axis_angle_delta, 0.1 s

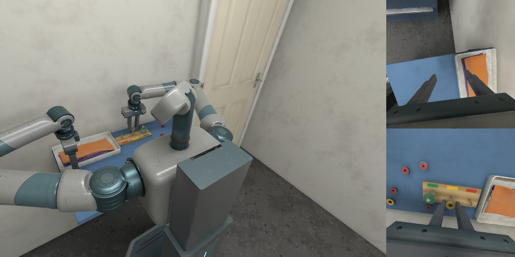R 608 -77 875, 17 0 -99, 0 100 0, 31. L 460 285 912, 17 0 -98, 98 1 17, 90. Base. Camera -339 334 1620, 59 -57 -57, -62 -77 14

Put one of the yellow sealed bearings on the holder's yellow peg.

right position: 0.0 0.0 -0.4; rotation: 0.66 -0.75 -0.09 0.1; gripper: 2.5
left position: 0.1 0.0 0.0; rotation: 0.23 0.97 -0.05 0.1
base: 0.0 0.0 0.0
